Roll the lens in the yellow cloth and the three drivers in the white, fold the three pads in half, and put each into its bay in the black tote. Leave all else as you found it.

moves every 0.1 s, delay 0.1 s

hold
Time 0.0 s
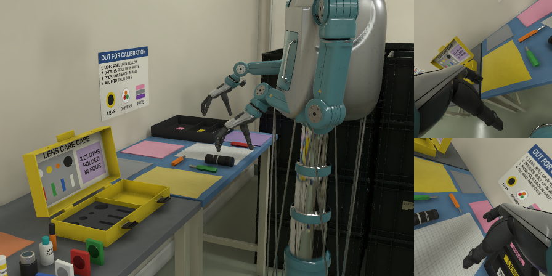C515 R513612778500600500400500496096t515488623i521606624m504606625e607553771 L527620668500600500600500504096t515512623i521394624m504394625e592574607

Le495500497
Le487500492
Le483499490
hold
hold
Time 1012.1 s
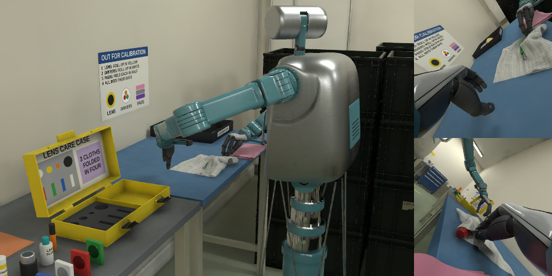C515 R523652747454574451449433446000t515542626i523550626m504546625e608590805 L464643695496597525515526405040t514480624i521426625m504425625e491578596

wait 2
R501499500500500499500
R502497499
R502495498499500499500
R502494498499500498500
R503493498499501498500
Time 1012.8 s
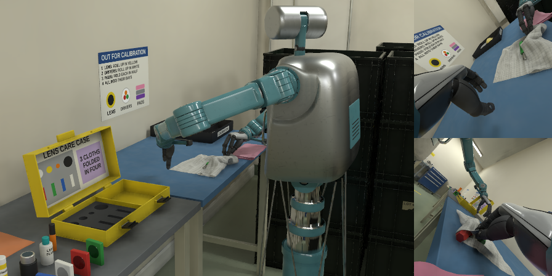C515 R524651746455575451448433446000t515542626i523550626m504546625e608589805 L464643695496597525515526405040t514480624i521426625m504425625e491578596

R504493498499501498500
R505494498499501498500
R505494498499501498500
R505494498499502498500
R505495497499502499500
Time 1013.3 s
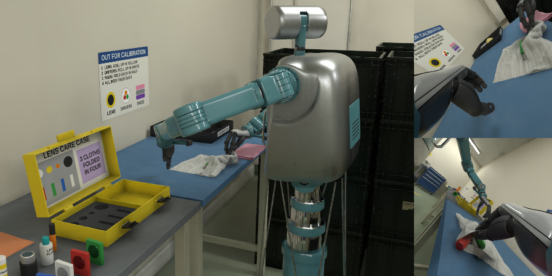C515 R527647745457576450444435449000t515542626i523550626m504546625e611586807 L464643695496597525515526405040t514480624i521426625m504425625e491578596

R506495497499502499500
R506495497499502498500
R506495497499502498500
R507495497499503499500
R508495497499503499500
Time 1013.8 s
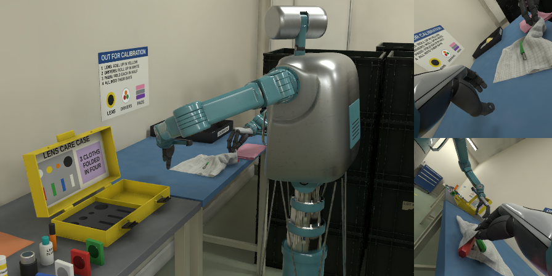C515 R530645743457576451441435452000t515542626i523550626m504546625e615585807 L464643695496597525515526405040t514480624i521426625m504425625e491578596

R508496497499503499500
R507497497499503499500
R507499497500503499500
R508499497499503500500
R509500497499503500500
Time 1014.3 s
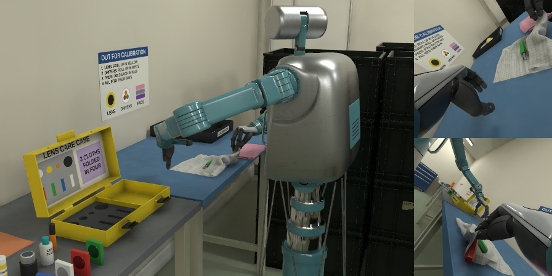C515 R534643742456576453437436456000t515542626i523550626m504546625e621585807 L464643695496597525515526405040t514480624i521426625m504425625e491578596

R509501496499503499500
R509502497500503499500
R510502497500503500500
R510502497499503500500
R509502497499503500500
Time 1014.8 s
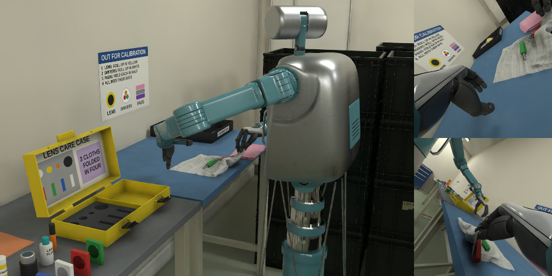C515 R539644740454576454434436461000t515542626i523550626m504546625e627586805 L464643695496597525515526405040t514480624i521426625m504425625e491578596

R509502497499503500500
R508502497499503500500
R507502498
R506502498500502500500
R504501499
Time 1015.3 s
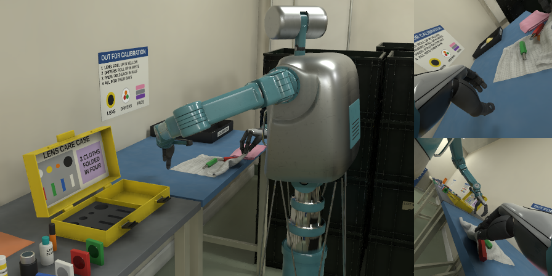C515 R543645739452575455432435465000t515542626i523550626m504546625e632588803 L464643695496597525515526405040t514480624i521426625m504425625e491578596

hold
R501500500
hold
hold
hold
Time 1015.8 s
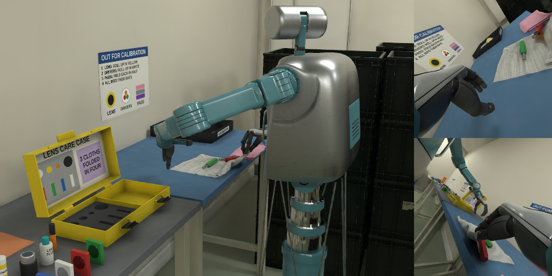C515 R544645739451575456432435465000t515542626i523550626m504546625e634588802 L464643695496597525515526405040t514480624i521426625m504425625e491578596

hold
hold
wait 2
R501501500 L503499503499499500500
R501503500 L507497506499498500500
R502504500 L510496508498497499500
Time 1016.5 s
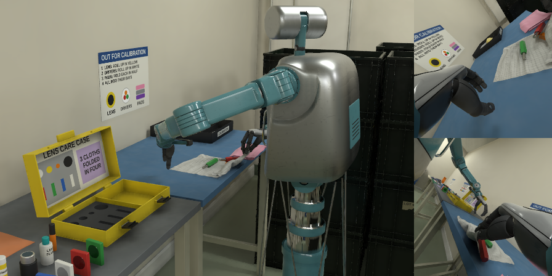C515 R544645739451575456432435465000t515542626i523550626m504546625e634588802 L465643695496597525515525404040t514480624i521426625m504425625e491578597

R503505500499500501500 L512496510498496499500
R504506501 L513495512498496500500
R504506501499500501500 L515495512497495500500
R503506500499500501500 L516494513497494499500
R503507500499500502500 L516495514497494499500
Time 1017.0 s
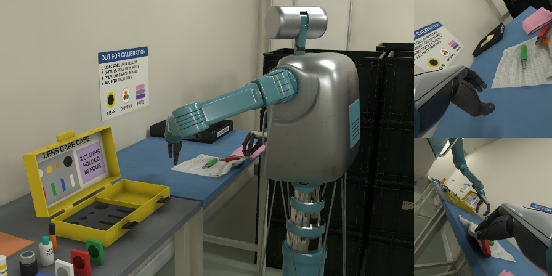C515 R545648739450574455433434466000t515542626i523550626m504546625e634589802 L471641701495598521522521405040t514480624i521426625m504425625e490579599

R504507500 L517496515497495499500
R505507500499500501500 L518496515497495499500
R504507500499500502500 L517497514497495499500
R503507501 L517498514497494499500e497506517
R503506501500500501500 L518499514497494499500
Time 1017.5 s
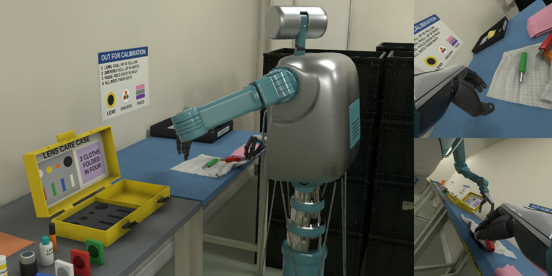C515 R547652739448572454435431467000t515542626i523550626m504546625e634591801 L480638708495599515533515407040t514480624i521426625m504425625e489584606

R504506501499500501500 L517499514497495499500
R504505500 L518500514497495499500
R503504500500500501500 L519500514497495499500
R502503500 L520500515497495499500
R501503500 L521500515496494498500
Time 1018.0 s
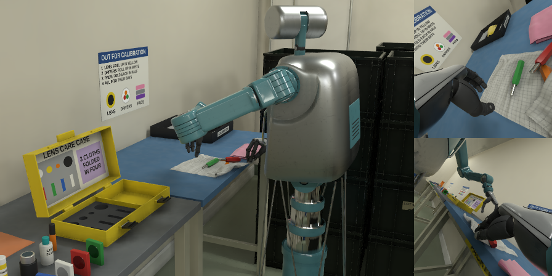C515 R549654739446570453437430467000t515542626i523550626m504546625e634592800 L490638715496600509542509410040t514480624i521426625m504425625e489589617

L521500515496494498500
L521500515497494498500
L521500514497495498500e502504528
L520500514497495499500e502502528
L519500514497495499500
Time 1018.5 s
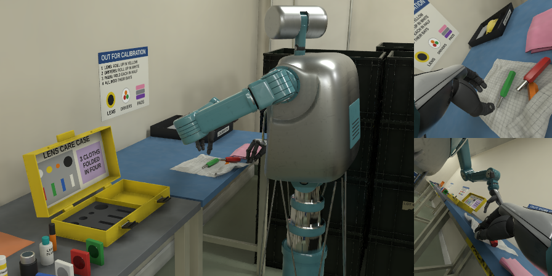C515 R549655739446570453437430467000t515542626i523550626m504546625e634593800 L502638723499600502552502415040t515480624i521426625m504425625e489593632

L518500514497495498500
L518500513498495498500
L517500512498496499500
L516500511498496499500
L515501511498496499500
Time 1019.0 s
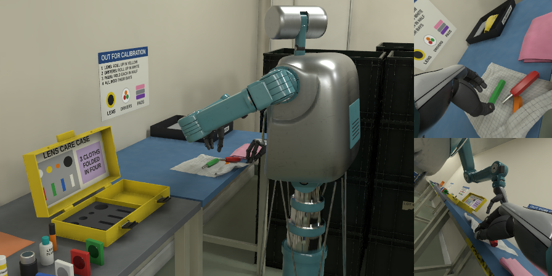C515 R549655739446570453437430467000t515542626i523550626m504546625e634593800 L511638730502600497560497420040t514480624i521426625m504425625e493595645

L515503511499496499500
L516504511499497499500i500499500
L516504511499497499500i500501500m500501500
L516505511499497499500i500501500
L515506511499496499500
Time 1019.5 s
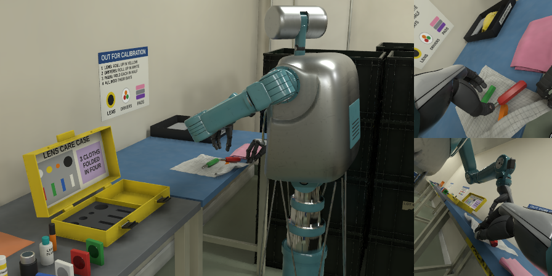C515 R549655739446570453437430467000t515542626i523550626m504546625e634593800 L520640736504600495565493424040t514480624i521425625m504426625e498598656

L514506511499496499500i500499500e510502516
L513506510499497499500t501496500i500502500m500501500
L512506509499498499500t501500500i500499500m500499500
L510506507499498499500t501497500i500502500m500501500
L509505506t500501500i500499500m499500500
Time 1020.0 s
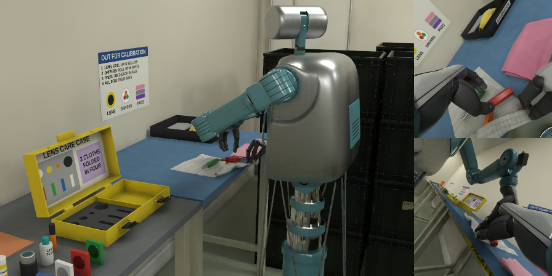C515 R549655739446570453437430467000t515542626i523550626m504546625e634593800 L527643741507600493569490428037t515479624i521427625m504427625e504599664

L507504505500498500500i500500501m500501500
L505502504
L502501502
hold
Li500500499
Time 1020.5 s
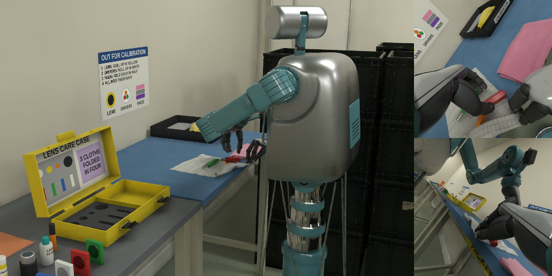C515 R549655739446570453437430467000t515542626i523550626m504546625e634593800 L531645744507599493571490430038t515479624i521426626m504427625e507601667

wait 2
L500502500
L501504500
L501505500501500501500
L502506500
L502507499501501501500m500499500
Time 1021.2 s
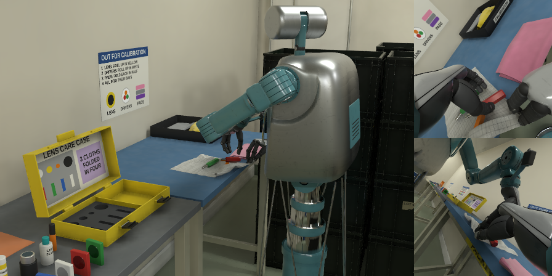C515 R549655739446570453437430467000t515542626i523550626m504546625e634593800 L531646744507600493571491430038t515479624i521426625m504427625e507601667

L501507500501501501500t500501500i500499500
L501507500501500501500t500497500i500502500m500501500
L501507500501500501500t500500501i500501500m500501500
L501506500501500501500t500497500i500502500
L501506500501500501500t500501500i500500501
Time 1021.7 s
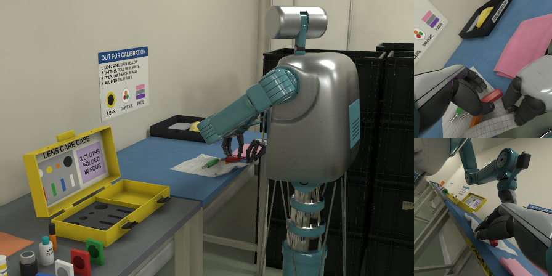C515 R549655739446570453437430467000t515542626i523550626m504546625e634593800 L531650744505600495570493429036t515478624i521427625m504427625e508603666

L501505500501500501500
L500505500501500501500
L500505500501500501500
L501505499501500501500
L501505499501500501500i500500499
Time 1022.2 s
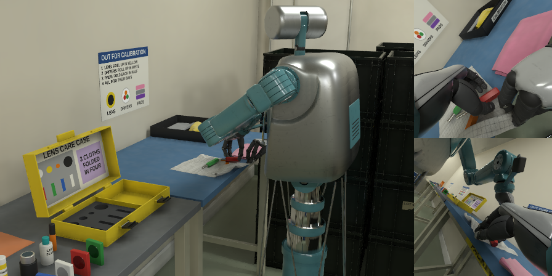C515 R549655739446570453437430467000t515542626i523550626m504546625e634593800 L532653744503600497571496429037t515479624i521427626m504427625e509604665

L500504500
L500504500501500501500t500499500e504507497
L500503500t500500501e506509496
L501502500t500496500i500502500m500501500e504506497
L500501500t500499500i500501500
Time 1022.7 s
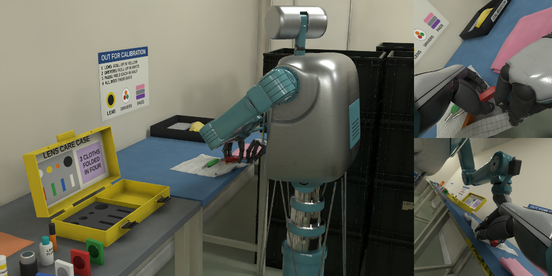C515 R549655739446570453437430467000t515542626i523550626m504546625e634593800 L532655744502600498571498429037t515479624i521427625m504427625e510607664

hold
Lt500500499i500501500m500501500
Lt500499500
Lt500498500m500502500
Lt500498500m499500500
Lt500493499i500504500m500502500
Lt500499500i500499500m500500501
Lt500496500i500502500m500502500
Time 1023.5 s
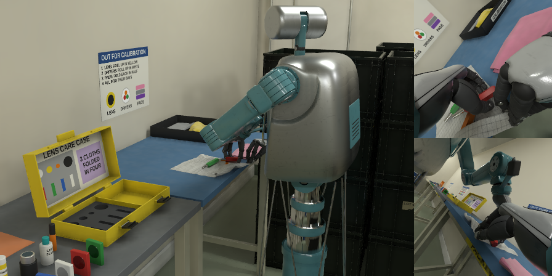C515 R549655739446570453437430467000t515542626i523550626m504546625e634593800 L532655744501600498571498429030t515475624i521430625m504430625e511608663

Lt500501500
Lt500499500
Lt500494498i500504499m500503499
Lt500498500i500503500m500504500
Li500501500m500501500
Lt500496500i500502500m500501500
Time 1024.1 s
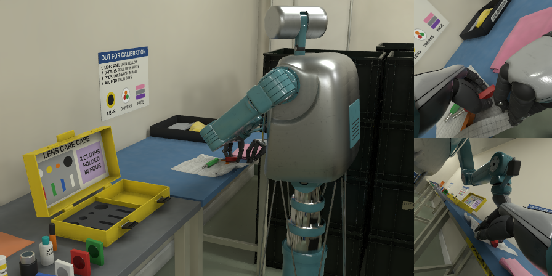C515 R549655739446570453437430467000t515542626i523550626m504546625e634593800 L532655744501600498571498429021t515470623i521434625m504434625e511608664

Lt501490497i500506498m500503499
Lt501489497i500507498
Lt501492498
hold
Lt501492498
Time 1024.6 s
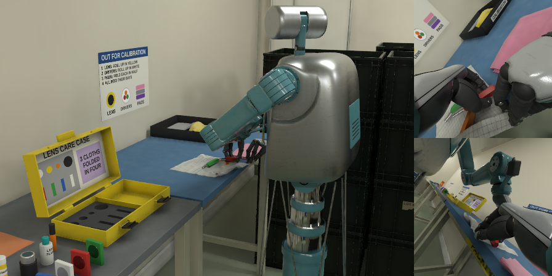C515 R549655739446570453437430467000t515542626i523550626m504546625e634593800 L532655744501600498571498429017t516467623i521436624m504436624e511608664

Lt501491498i499507499m500503500
hold
Lm500503499
Lt501490497i500508498m500504499
hold
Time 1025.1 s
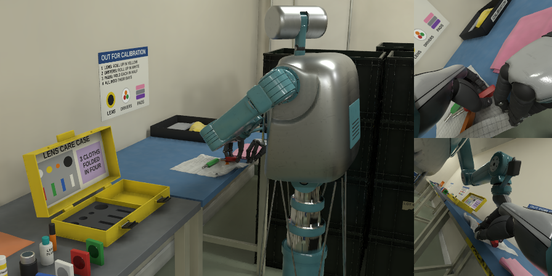C515 R549655739446570453437430467000t515542626i523550626m504546625e634593800 L532655744501600499571498429016t515467624i521436625m504436625e511608664

hold
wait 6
L500499500
L500498500
L499496500
L499495500501499500500
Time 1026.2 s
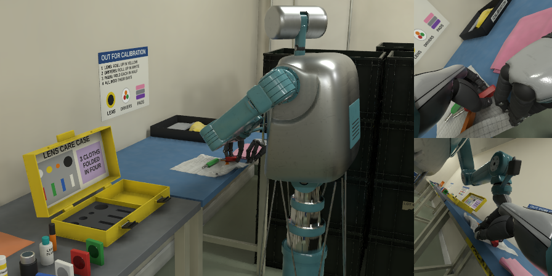C515 R549655739446570453437430467000t515542626i523550626m504546625e634593800 L532655744501600498570498429016t515467624i521436625m504437625e511608664

L499495500
L499495500
L498494500500499499500
L498494499501499499500
L497494499501499499500
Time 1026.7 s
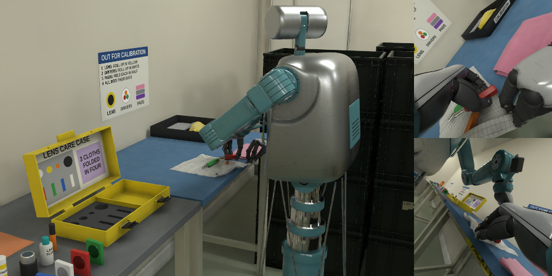C515 R549655739446570453437430467000t515542626i523550626m504546625e634593800 L531652744502600500572498430016t515467624i521436625m504437625e510607663

L495494498502498499500
L493494497502496499500
L491494497503496498500
L490494497504495498500
L490495496504495498500
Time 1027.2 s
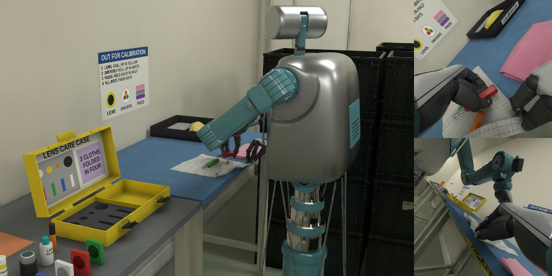C515 R549655739446570453437430467000t515542626i523550626m504546625e634593800 L528649743505600504575499434016t515467624i521436625m504437625e508607661

L491497496503495498500
L491498496503496498500
L492499496503496498500
L492500495502496498500
L492501495502496499500
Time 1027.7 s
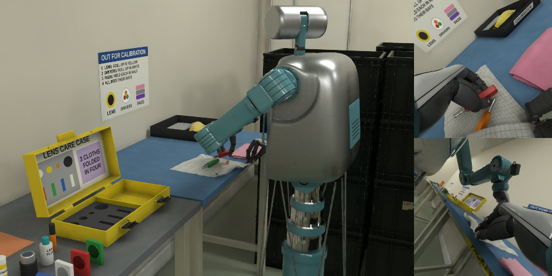C515 R549655739446570453437430467000t515542626i523550626m504546625e634593800 L523647741508599511581500441016t515467624i521436625m504437625e506608656

L492502495502496499500
L492502495502496498500
L493502495503496498500
L494502496502496499500
L494503497501497499500t500489497i499508498m501504498e497499494
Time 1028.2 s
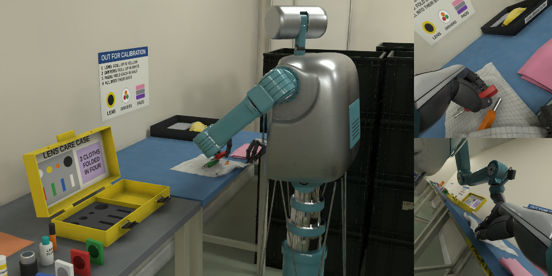C515 R549655739446570453437430467000t515542626i523550626m504546625e634593800 L519648738510598516585500447016t515467624i521436625m504437625e505610651

L495502497501498499500
R501500500499500500500 L497502498501499500500
L499501499501499500500
hold
hold
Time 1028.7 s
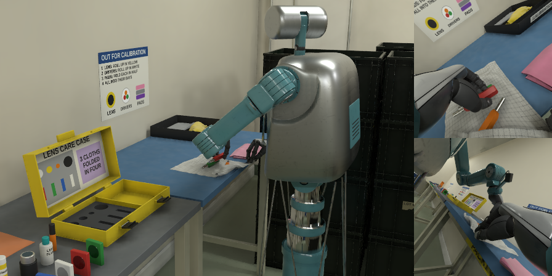C515 R549655739446570453437429468000t515542626i523550626m504546625e634593800 L517649737511598518586500450016t515468624i521437625m504437625e505610648

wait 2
L499501500
L499503499
L500504499t502488497
L500504500
L500503500
L500503500500499500500
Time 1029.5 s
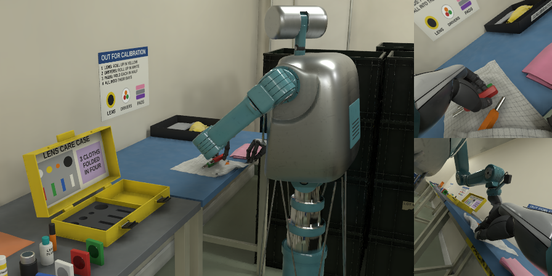C515 R549655739446570453437429468000t515542626i523550626m504546625e634593800 L517651737511598518587500450016t515468624i521437625m504437625e505610648

L500504499
hold
L500502500
L500502500
hold
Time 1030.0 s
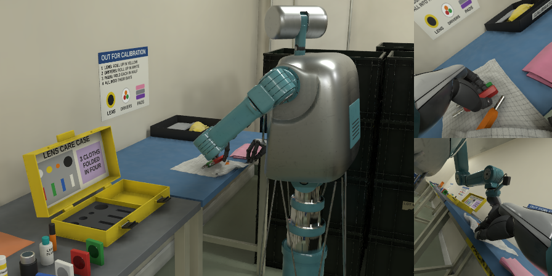C515 R549655739446570453437429468000t515542626i523550626m504546625e634593800 L517652737510598518587500451016t515468624i521437625m504437624e506611648

Lt502490497i500506498m500502499
Lt502492498i500505499m500502500
Lt501494498i500503499m500501500
Lt500498500i500501500
Lt499500500i499500500m500500499
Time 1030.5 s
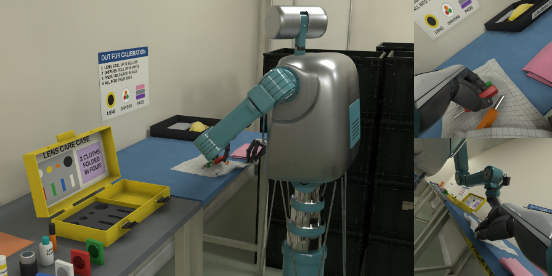C515 R549655739446570453437429468000t515542626i523550626m504546625e634593800 L517653737510598518587500451016t516468624i521437625m504437625e506611648

Lt499501500i500499500m500499500
Lt500501500i500498500m500497500
hold
hold
Li500501500
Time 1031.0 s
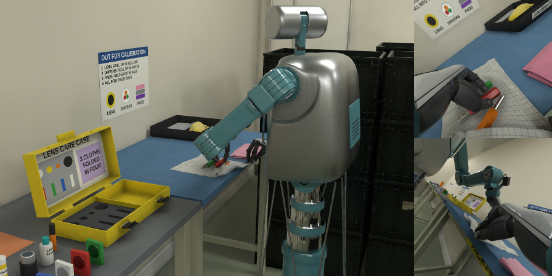C515 R549655739446570453437429468000t515542626i523550626m504546625e634593800 L517653737510598518587500451020t515470625i521435625m505436624e506611648

Lt500502500i500499500m500497501
hold
Li500499500m500497500
hold
Li500499500m500497500
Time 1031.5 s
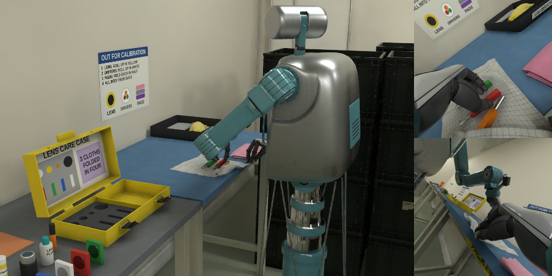C515 R549655739446570453437429468000t515542626i523550626m504546625e634593800 L517653737510598518587500451024t515472625i521434625m505433625e506611648

Lm500498500
hold
hold
hold
L500498500t500501500
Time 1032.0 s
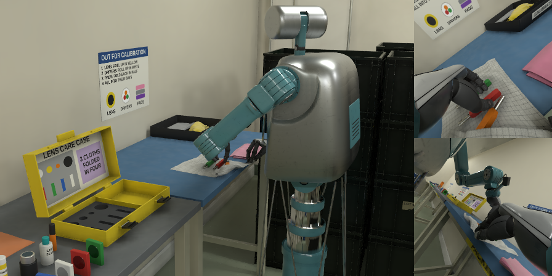C515 R549655739446570453437429468000t515542626i523550626m504546625e634593800 L517653737510598518587500451025t515472625i521433625m505431624e506611648

L500496500
L500494500t500502500m500501501
L500492499500501500500i500499500
L500491499
L499491499500501500500t500501500i500498500
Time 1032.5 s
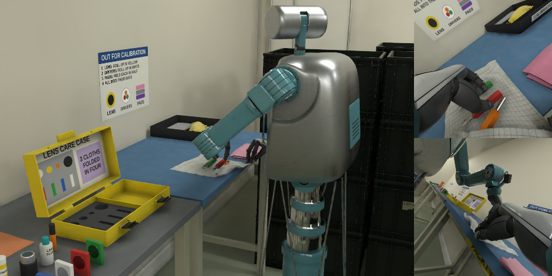C515 R549655739446570453437429468000t515542626i523550626m504546625e634593800 L517650736510598518587500450027t515474625i521433625m505432625e505611648

L499491499500502500500i500499500m500499500
L499493498t500501500i500499500
L499495497500502500500
L498496496500503501500t500501500i500499500
L497497493500505502500e492494491
